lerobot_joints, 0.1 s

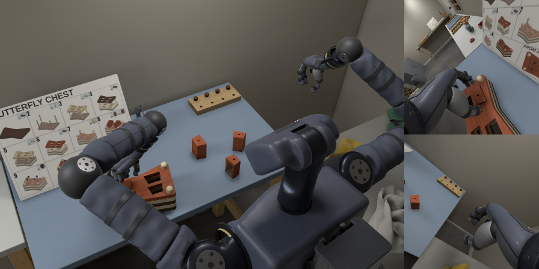R joints 125 94 -92 117 85 -88 27, 417 -450 253, 0 0 -100, 100 -9 0, 32, tips 15 23 124, 23 70 126, 6 71 125, -10 40 66, -22 39 60. L joints 116 27 -118 101 89 -102 144, 525 196 127, 0 0 -100, -22 -98 0, 56, tips 15 -11 124, 24 -82 125, 6 -83 125, -10 -40 66, -21 -39 59. Torso joints 669. Base. Camera -297 500 1147, 57 -42 -71, -58 -81 1
{"right_j1.pos": 125.4, "right_j2.pos": 94.4, "right_j3.pos": -92.1, "right_j4.pos": 116.8, "right_j5.pos": 85.4, "right_j6.pos": -87.9, "right_j7.pos": 27.0, "right_grip.pos": 34, "right_thumb_x.pos": 15.2, "right_thumb_y.pos": 23.1, "right_thumb_z.pos": 124.2, "right_index_x.pos": 23.5, "right_index_y.pos": 70.1, "right_index_z.pos": 125.7, "right_middle_x.pos": 5.8, "right_middle_y.pos": 71.0, "right_middle_z.pos": 125.5, "right_ring_x.pos": -10.0, "right_ring_y.pos": 40.0, "right_ring_z.pos": 65.5, "right_little_x.pos": -21.6, "right_little_y.pos": 39.0, "right_little_z.pos": 59.7, "left_j1.pos": 115.9, "left_j2.pos": 27.0, "left_j3.pos": -117.7, "left_j4.pos": 101.2, "left_j5.pos": 88.7, "left_j6.pos": -101.6, "left_j7.pos": 144.0, "left_grip.pos": 59, "left_thumb_x.pos": 14.7, "left_thumb_y.pos": -11.2, "left_thumb_z.pos": 124.5, "left_index_x.pos": 23.8, "left_index_y.pos": -82.1, "left_index_z.pos": 125.4, "left_middle_x.pos": 6.4, "left_middle_y.pos": -82.7, "left_middle_z.pos": 125.0, "left_ring_x.pos": -10.1, "left_ring_y.pos": -40.3, "left_ring_z.pos": 65.9, "left_little_x.pos": -21.4, "left_little_y.pos": -39.3, "left_little_z.pos": 59.4, "t1.pos": 668.6, "forward.pos": 0.0, "left.pos": 0.0, "turn_left.pos": 0.0}

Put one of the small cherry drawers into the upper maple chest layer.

{"right_j1.pos": 125.4, "right_j2.pos": 94.4, "right_j3.pos": -92.1, "right_j4.pos": 116.8, "right_j5.pos": 85.4, "right_j6.pos": -87.8, "right_j7.pos": 26.9, "right_grip.pos": 34, "right_thumb_x.pos": 15.2, "right_thumb_y.pos": 23.1, "right_thumb_z.pos": 124.2, "right_index_x.pos": 23.4, "right_index_y.pos": 70.7, "right_index_z.pos": 126.0, "right_middle_x.pos": 5.8, "right_middle_y.pos": 71.0, "right_middle_z.pos": 125.5, "right_ring_x.pos": -10.0, "right_ring_y.pos": 40.0, "right_ring_z.pos": 65.7, "right_little_x.pos": -21.1, "right_little_y.pos": 39.2, "right_little_z.pos": 58.9, "left_j1.pos": 114.3, "left_j2.pos": 21.9, "left_j3.pos": -115.8, "left_j4.pos": 97.4, "left_j5.pos": 86.6, "left_j6.pos": -99.8, "left_j7.pos": 138.7, "left_grip.pos": 59, "left_thumb_x.pos": 14.6, "left_thumb_y.pos": -10.8, "left_thumb_z.pos": 124.5, "left_index_x.pos": 24.0, "left_index_y.pos": -82.1, "left_index_z.pos": 125.3, "left_middle_x.pos": 6.5, "left_middle_y.pos": -82.6, "left_middle_z.pos": 125.5, "left_ring_x.pos": -10.1, "left_ring_y.pos": -40.7, "left_ring_z.pos": 66.2, "left_little_x.pos": -21.0, "left_little_y.pos": -39.2, "left_little_z.pos": 60.1, "t1.pos": 668.6, "forward.pos": 0.0, "left.pos": 0.0, "turn_left.pos": 0.0}
